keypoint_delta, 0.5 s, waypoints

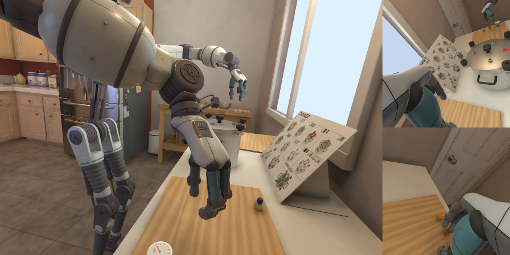R 40 230 336, -3 100 2, 44 3 -90, 41, tips 21 28 153, 33 89 154, 9 89 154. L 276 63 1115, -1 100 0, -45 0 89, 37, tips 21 -19 154, 21 -97 155, 9 -55 93. Base. Camera 1213, 2 24 97, 100 -8 0

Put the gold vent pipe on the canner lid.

R490540424509502493501500499t500500500i500500500m500500500 L500501500502499496498499504t500500500i500500500m500500500 B500500500
